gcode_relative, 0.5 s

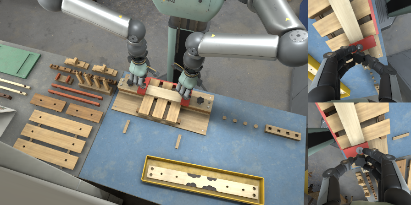R 369 -121 143, -1 0 -100, 97 -25 -1, 28, tips 0 -22 145, 23 16 146, 0 23 147, -23 15 146. L 370 96 144, 0 1 -100, -89 46 0, 28, tips 0 22 144, 23 -17 145, 0 -24 147, -23 -17 146. Base. Camera 898 125 1064, -42 -15 -90, -29 96 -3

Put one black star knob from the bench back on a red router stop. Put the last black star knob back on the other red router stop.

T1 G91 G1 X0.4 Y0.2 Z-7.2 A0.0 B0.0 C0.0 S13.4
T2 G91 G1 X-0.3 Y-0.8 Z-8.0 A0.0 B0.0 C0.0 S13.5
T2 M100 (middle) 0.0 1.9 -1.1
